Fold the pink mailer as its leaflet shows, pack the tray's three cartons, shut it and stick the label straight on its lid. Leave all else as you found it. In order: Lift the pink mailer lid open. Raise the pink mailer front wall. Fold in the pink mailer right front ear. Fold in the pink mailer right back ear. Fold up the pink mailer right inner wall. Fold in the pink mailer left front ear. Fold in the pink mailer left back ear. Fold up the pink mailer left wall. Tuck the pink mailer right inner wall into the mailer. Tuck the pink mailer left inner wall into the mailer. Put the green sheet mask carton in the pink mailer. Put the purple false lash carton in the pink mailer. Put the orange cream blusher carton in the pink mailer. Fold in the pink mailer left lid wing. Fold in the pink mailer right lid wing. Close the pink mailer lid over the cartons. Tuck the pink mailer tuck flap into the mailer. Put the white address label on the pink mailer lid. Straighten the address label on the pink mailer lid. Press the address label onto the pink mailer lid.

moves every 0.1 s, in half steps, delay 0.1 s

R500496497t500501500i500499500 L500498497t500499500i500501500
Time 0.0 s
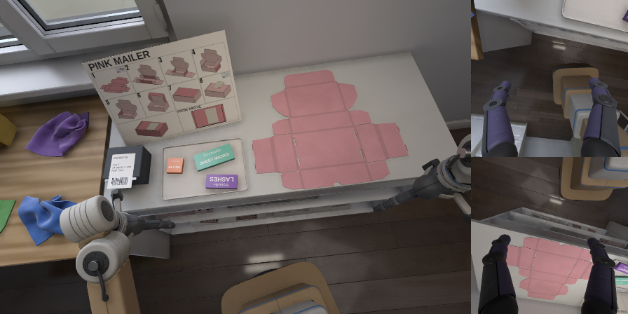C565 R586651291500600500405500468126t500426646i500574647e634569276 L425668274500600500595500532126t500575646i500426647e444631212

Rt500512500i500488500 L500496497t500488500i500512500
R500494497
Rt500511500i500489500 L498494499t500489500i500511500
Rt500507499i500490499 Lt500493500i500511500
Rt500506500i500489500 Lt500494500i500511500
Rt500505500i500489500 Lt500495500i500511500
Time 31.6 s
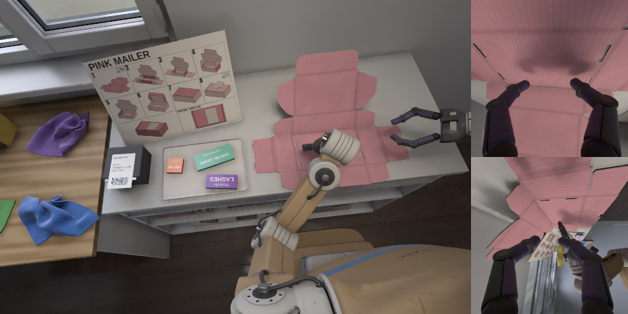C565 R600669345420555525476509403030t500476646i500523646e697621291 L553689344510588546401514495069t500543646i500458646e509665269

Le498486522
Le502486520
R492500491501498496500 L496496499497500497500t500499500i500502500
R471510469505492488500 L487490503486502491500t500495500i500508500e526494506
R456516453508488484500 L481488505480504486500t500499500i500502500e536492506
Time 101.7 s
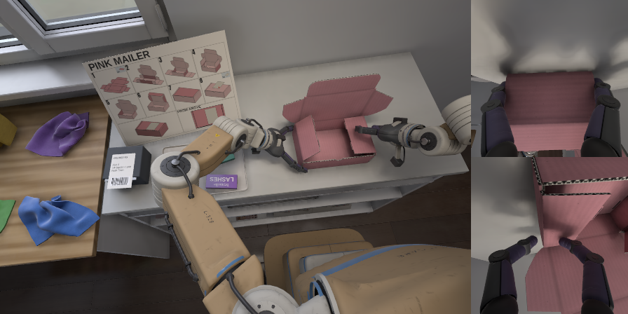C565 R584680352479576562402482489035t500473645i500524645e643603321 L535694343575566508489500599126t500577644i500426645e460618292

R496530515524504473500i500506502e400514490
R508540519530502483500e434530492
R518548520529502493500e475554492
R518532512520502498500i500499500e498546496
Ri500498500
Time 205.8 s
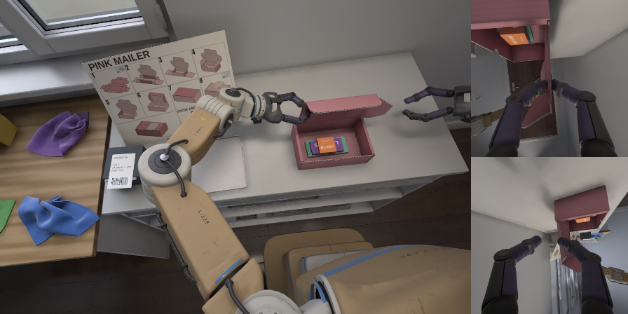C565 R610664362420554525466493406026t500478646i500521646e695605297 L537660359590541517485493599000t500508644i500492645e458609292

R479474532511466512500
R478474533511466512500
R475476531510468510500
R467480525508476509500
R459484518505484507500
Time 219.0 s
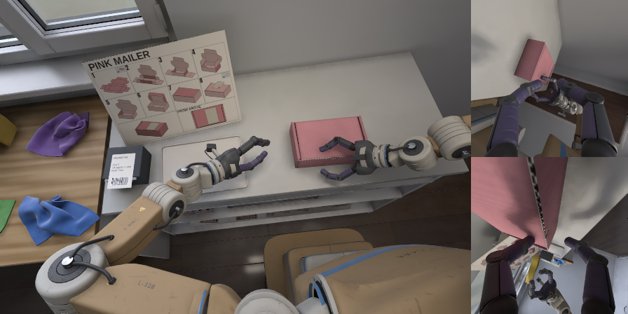C565 R551682329429566523502534406049t500468645i500533647e653612319 L505661329578535552516409538023t500520646i500480647e430606248

R532424511497500500500t500509499i500485497
R533434514490510502500t500502500i500497500
R527456512485522503500t500508499i500489498
R522474511481530505500t500501501i500502502
R518480510479530506500t500504499i500494499e508482499
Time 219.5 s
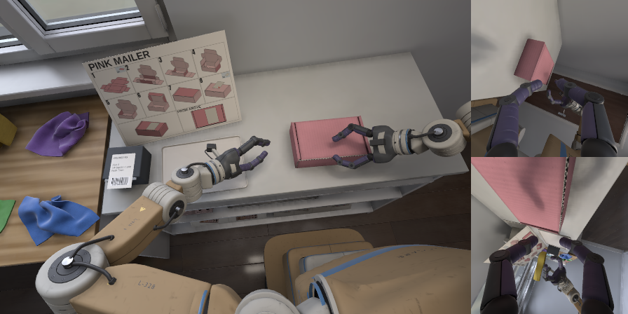C565 R557667331430567525493529404035t500473645i500524646e660602319 L506661329578535552516409538023t500520646i500480647e430606248

R520484511479530506500t500501501i500501501
R521484512481530505500t500505499i500492498
R522484511478532505500t500502501i500499501
R521484509478532505500t500505499i500493498
R521484509481530505500t500511496i500484494
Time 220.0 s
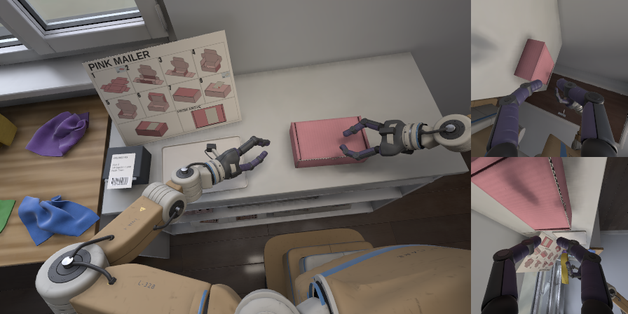C565 R563663335435569532462506408023t500479645i500519646e662597318 L505661329578535552516409538023t500520646i500480647e430606248

R519484508481530505500t500500501i500502501
R519484508479530506500
R521486507479530506500
R522486508481532505500
R521484509479532503500t500499500
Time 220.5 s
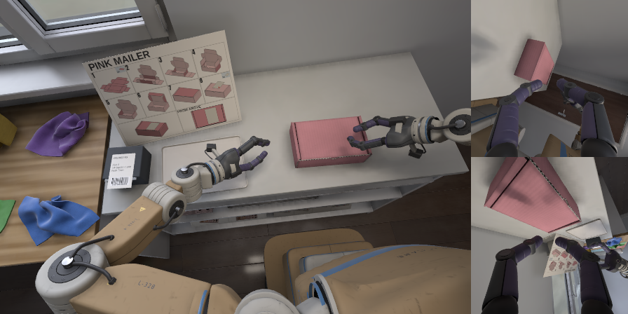C565 R568660338441572536437487423023t500480646i500519646e663593317 L505661329578535552516409538023t500520646i500480647e430606248

R521484509478530505500e501474496
R522486511479530506500e504478495
R525486510481532505500e503486497
R522484511481532505500e503486497
R522486511478530505500
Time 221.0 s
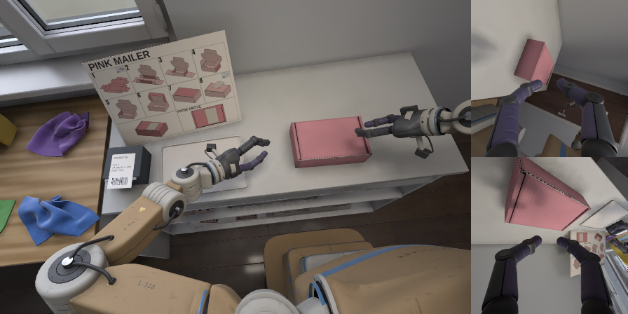C565 R574656341447576537421472446024t500479646i500520646e664589316 L505661329578535552516409538023t500520646i500480647e430606248

R522486511478530505500
R524486512479530506500
R522488511481530505500
R515492504487518503500
R507494501
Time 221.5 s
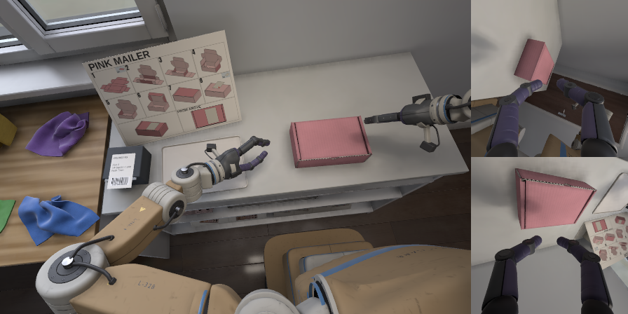C565 R579654344454581536411460477025t500479646i500520646e665586315 L506661329578535552516409538023t500520646i500480647e430606248

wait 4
R501498498
hold
hold
hold
B497506500
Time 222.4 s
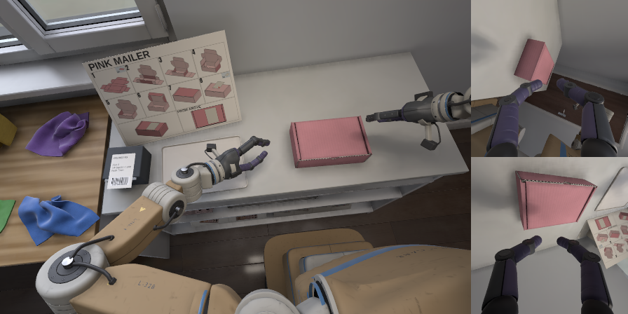C565 R580653345454582535411459480025t500479646i500520646e665585315 L505661329578535552516409538023t500520646i500480647e430606248

B492517500
B486527500
R494496495 B482536500
L497498495 B479543500
B478545500
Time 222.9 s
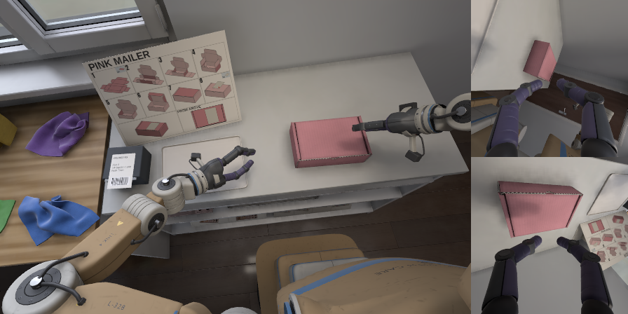C565 R568653337454581536411459480025t500479646i500520646e655585309 L493661321578535552516409538023t500520646i500480647e420606241

B477545500
B479543500
B482537500
B486527500
B492516500
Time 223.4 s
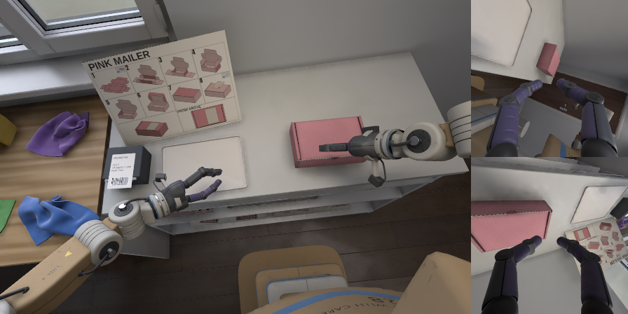C565 R546653324455582536411459480025t500479646i500520646e633586295 L472661308578535552516409538023t500520646i500480647e398606228

hold
hold
hold
hold
hold
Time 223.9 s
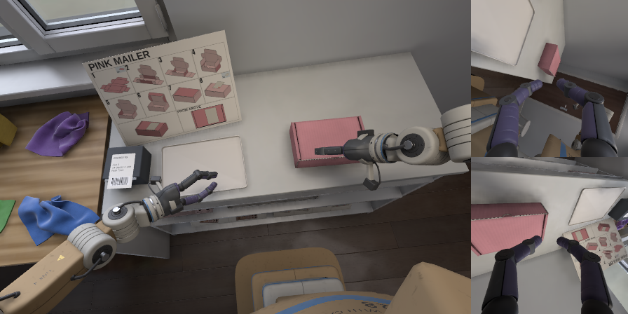C565 R545654323454582535411459480025t500479646i500520646e629586293 L470661307578535552516409538023t500520646i500480647e395606226

hold
hold
hold
L500496500
L497494503501498498500
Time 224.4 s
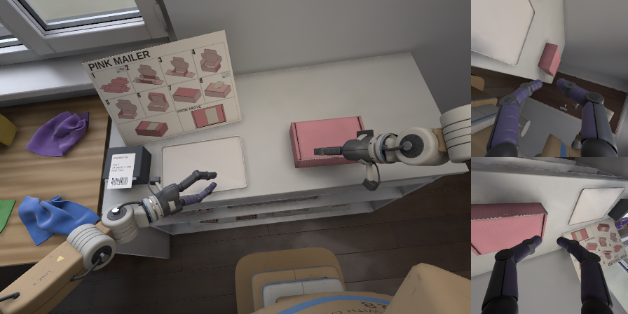C565 R545653323454582535411459480025t500479646i500520646e629585293 L470661307578535552516409538023t500520646i500480647e395606226

L494492511504498495500
L490492518505498494500
L487488525505496491500e504518508
L481486529506494489500e503522505
L473486532509492486500e503524505
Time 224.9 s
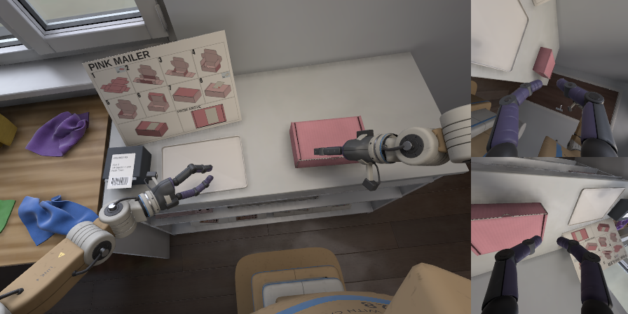C565 R545653323454582535411459480025t500479646i500520646e629585293 L467659312579529555510407535023t500520646i500480647e395607227

L466484535511492486500e505528507
L459484534513490485500e506530508
L449484533514488486500e506532502
L442488530514488486500e507538498
L433494522514486486500e508540496
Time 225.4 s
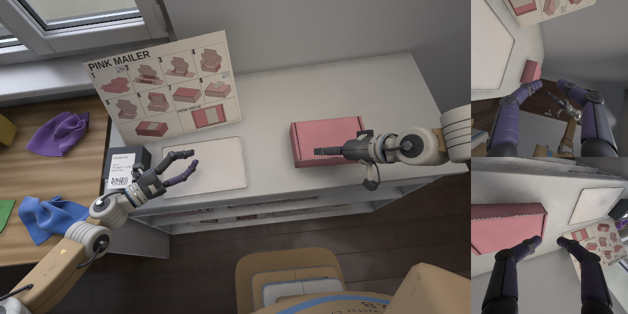C565 R544653323454582535411459480025t500479646i500520646e629585293 L455656322576512563495403525023t500520646i500480647e396614227

L423496512516484487500e508538491
L416502501516482490500e508542484
L408508489516482493500e509544479
L403512477515482497500e510542475
L401516466513480500500e510536469
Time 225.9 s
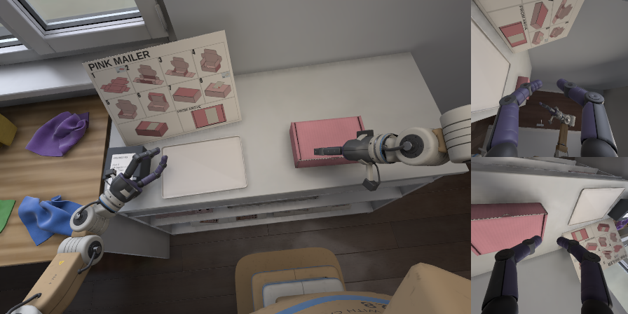C565 R544653323454582535411459480025t500479646i500520646e630586293 L431657323567496574483402510023t500520646i500480647e398624223

L402520453510480503500e510532466
L405522445509482505500e511532468
L410522439506482508500e511528468
L418522433504482511500e510522466
L427520432503484513500e510518466
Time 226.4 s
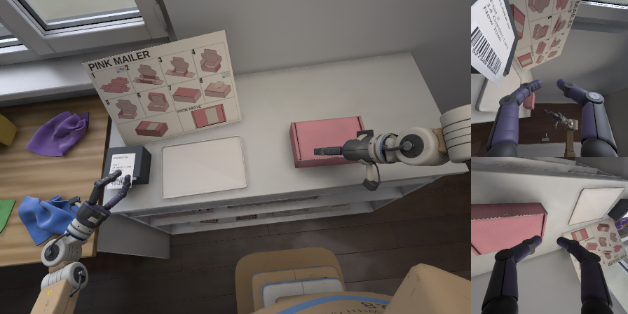C565 R544653323454582535411459480025t500479646i500520646e630586293 L404663309554494584488401500023t500520646i500480647e400632213

L440516438501488511500
L449512442500490510500
L459508449498490509500
L474504463499494507500
L483500473502496504500
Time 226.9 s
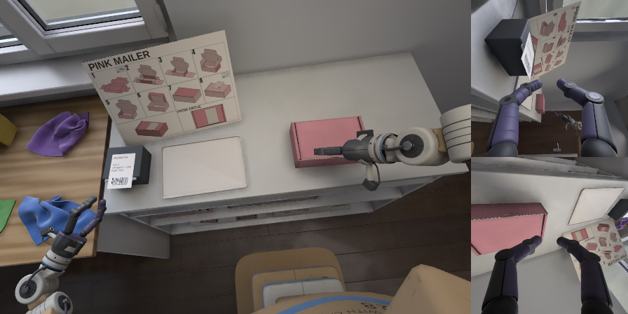C565 R544653323454582535411459480025t500479646i500520646e630586293 L389668294545500589499400500023t500520646i500480647e401634205

L493498486502498501500
L501496496
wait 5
L503494497
hold
hold
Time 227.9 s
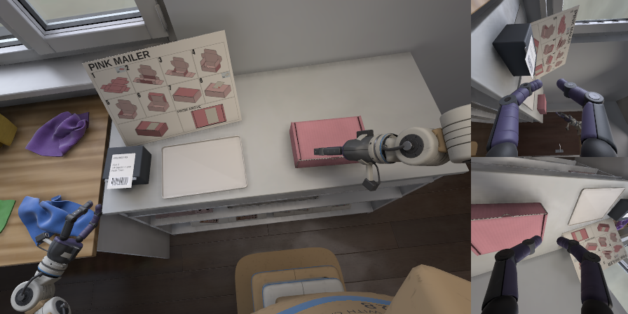C565 R544653323454582535411459480025t500479646i500520646e630586293 L387668292544500590500400500023t500520646i500480647e402635204

hold
L514528527t500499500i500501500
L527556556499500502500i500502499
L533554566t500496499i500507498
L528538557t500501500i500501500
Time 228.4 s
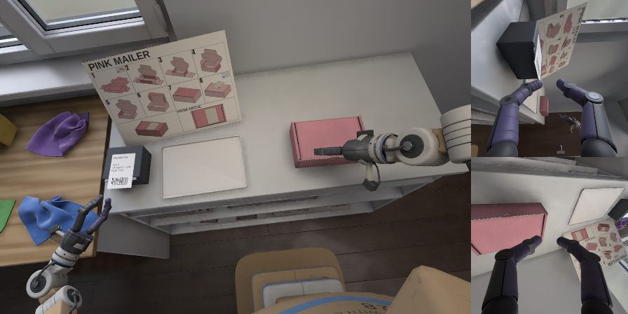C565 R544653323454582535411459480025t500479646i500520646e630586293 L390676299544500590500400500021t500519646i500481647e404639209

L524520546t500499500
L522506536t500501501
L513500521
hold
hold
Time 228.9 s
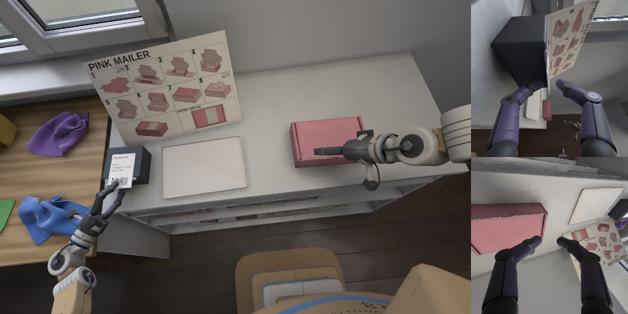C565 R544653323454582535411459480025t500479646i500520646e630585293 L395680310544500590500400500020t500519646i500482647e407643217

L503496497t500494500i500505500
hold
Lt500494500i500505500
Lt500494500i500506500
Lt500494500i500505500
Lt500494500i500506500
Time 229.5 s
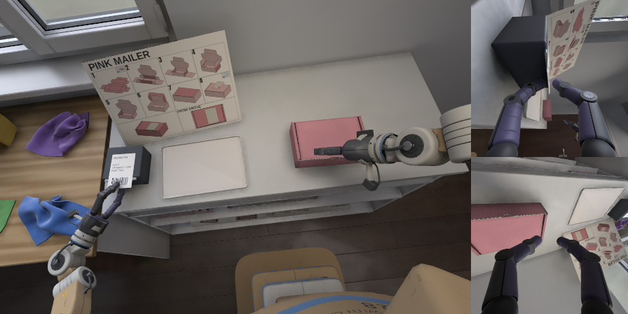C565 R544653323454582535411459480025t500479646i500520646e630585293 L395680310544500590500400500008t500512646i500487647e407643217

Lt500495500i500506500
Lt500498499i500502499
Lt500494497i500508496
Lt500491495i500513493
Lt500489495i500516492
hold
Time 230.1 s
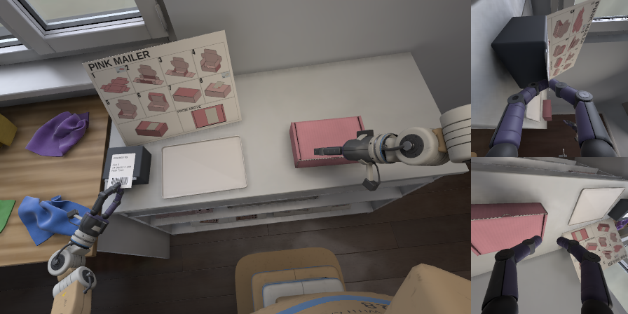C565 R545653323454582535411459480025t500479646i500520646e630585293 L395680310544500590500400500000t500506646i500493646e407643217

L502492488
L504488480
L503482474500502500500
L502470476
L502458481
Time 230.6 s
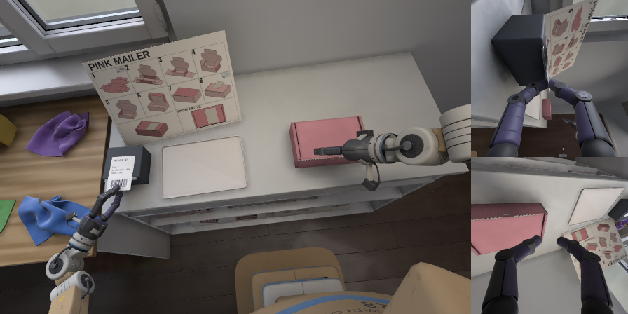C565 R544653322454582535411459480025t500479646i500520646e630585293 L395679307544501590500400501000t500505646i500493646e405641214

L503450484
L503444484
L503446484
L505466488
L504486495
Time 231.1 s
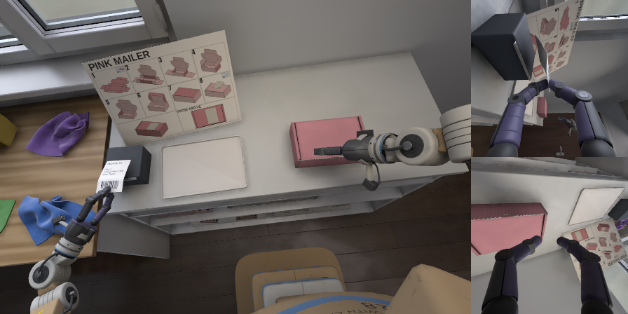C565 R544653323454582535411459480025t500479646i500520646e630586293 L395667303544501590500400501000t500505646i500493646e399629207

hold
L501496498501500498500
L503496497
hold
hold
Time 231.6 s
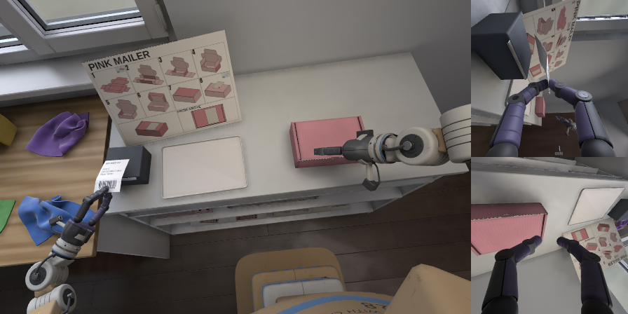C565 R544653323454582535411459480025t500479646i500520646e630586293 L395665302544500590500400500000t500505646i500493646e399628207

B499491500
B498476501
B497462501
B496453501
B496449501
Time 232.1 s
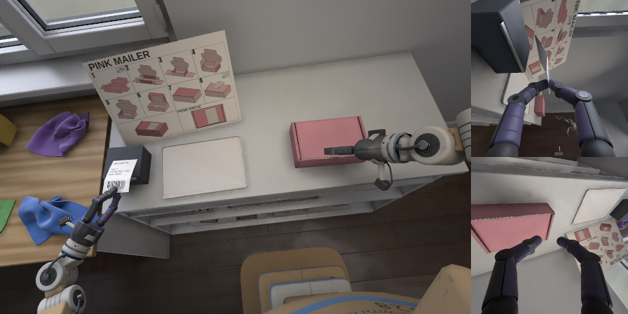C565 R553653323454582535411459480025t500479646i500520646e640586293 L404665302544500590500400500000t500505646i500493646e407627207

B497456500
B498466500
B499482500
hold
hold
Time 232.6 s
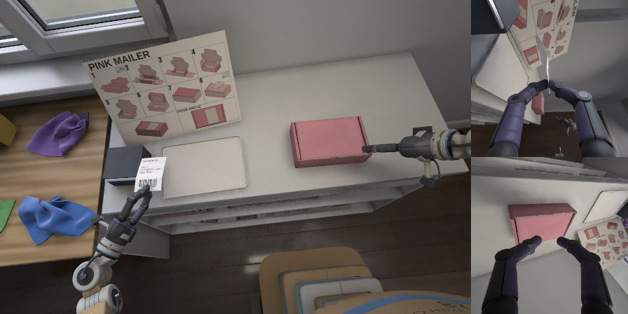C565 R574654323454581535411459479025t500479646i500520646e658585294 L425665302544500590500400500000t500505646i500493646e428628207

hold
hold
hold
hold
hold
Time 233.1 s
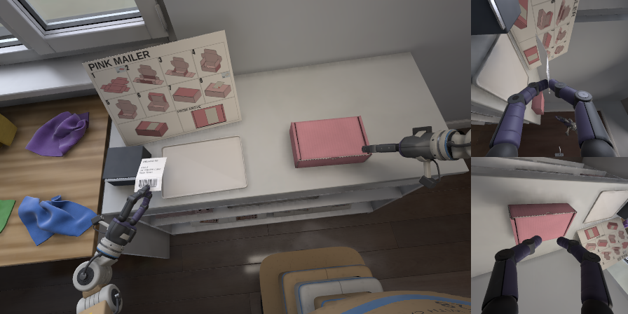C565 R574653323454582535411459480025t500479646i500520646e659586294 L425665302544500590500400500000t500505646i500493646e428628207

L544492510497500500500
L587488523496500499500
L605488524494498501500
L606490522492500501500
L604490521492500501500
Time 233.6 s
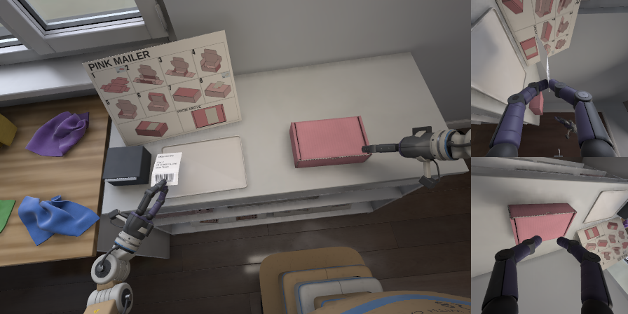C565 R574653323454582535411459480025t500479646i500520646e659586294 L439664307543502590499400503000t500505646i500493646e425620207

L603490523494500501500
L605488524494500501500
L605490524493500499500
L606490525493500499500
L603492525494502501500
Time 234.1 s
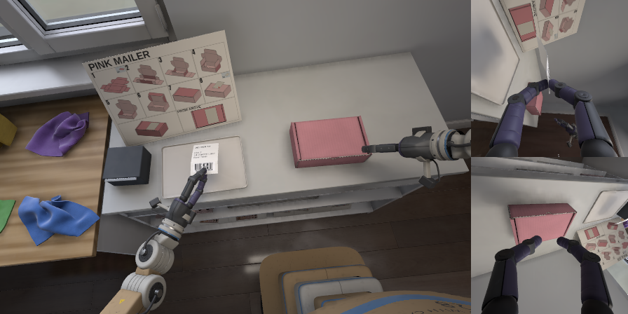C565 R573653323454582535411459480025t500479646i500520646e659585294 L466663313542508590499400509000t500505646i500493646e425620209

L606494525494502501500
L605496524494500501500
L603496525494500501500
L603494525494500501500
L603496525494500501500
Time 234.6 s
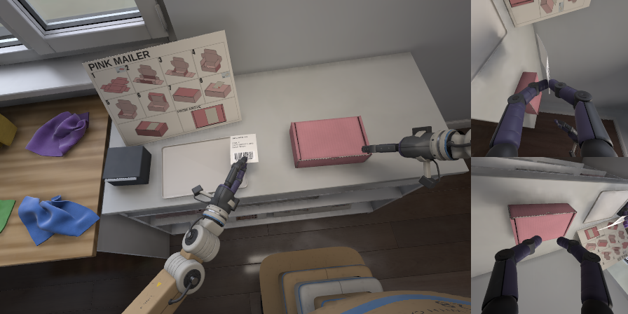C565 R573653323454582535411459480025t500479646i500520646e658585294 L494662321542512590499401514000t500505646i500493646e432637215

L602496524494500501500
L602496524494500501500
R502498504 L603496525493500499500
R498504537500498500500 L601496526493500499500
R491510573500496500500 L602498524494500501500
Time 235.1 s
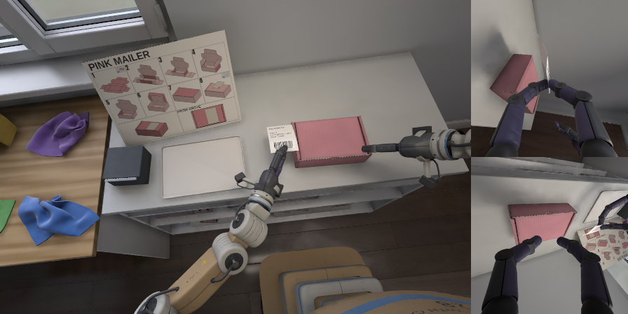C565 R574653324454582535411459480025t500479646i500520646e658586294 L522662328542517589498402519000t500505646i500493646e449656228

R490512590 L601498526494498501500
R491512593502496501500 L601496526494498501500
R490510590502496501500 L594496521494500501500
R491510586503496500500e449508512 L587498517494500501500
R494506555 L567498513
